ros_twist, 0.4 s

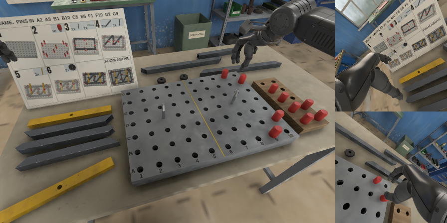R 679 -271 115, 2 0 -100, 99 16 2, 33, tips 14 22 124, 24 71 126, 6 71 125, -10 40 66, -22 40 59. L 459 390 232, 0 0 -100, -96 -29 0, 96, tips 15 12 123, 23 -106 124, 6 -106 125, -10 -41 66, -22 -39 60. Base. Head 0 41. Camera 142 2 440, 67 0 -74, 0 -100 0

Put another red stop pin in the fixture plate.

right_twist: {linear: {x: -0.091, y: -0.197, z: 0.002}, angular: {x: 0.00, y: 0.03, z: -0.60}}
right_gripper: {position: 0.034}
right_thumb: {thumb_x: 0.000, thumb_y: 0.000, thumb_z: 0.000}
right_index: {index_x: 0.000, index_y: 0.000, index_z: 0.000}
right_middle: {middle_x: 0.000, middle_y: 0.000, middle_z: 0.000}
right_ring: {ring_x: 0.000, ring_y: 0.000, ring_z: 0.000}
right_little: {little_x: -0.001, little_y: -0.003, little_z: 0.003}
left_twist: {linear: {x: 0.000, y: -0.002, z: 0.001}, angular: {x: 0.00, y: 0.00, z: 0.00}}
left_gripper: {position: 0.096}
left_thumb: {thumb_x: 0.000, thumb_y: 0.000, thumb_z: 0.000}
left_index: {index_x: 0.000, index_y: 0.000, index_z: 0.000}
left_middle: {middle_x: 0.000, middle_y: 0.000, middle_z: 0.000}
left_ring: {ring_x: 0.000, ring_y: 0.000, ring_z: 0.000}
left_little: {little_x: 0.000, little_y: 0.000, little_z: 0.000}
cmd_vel: {linear: {x: 0.000, y: 0.000}, angular: {z: 0.000}}
head: {pan: 0.00, tilt: 0.00}
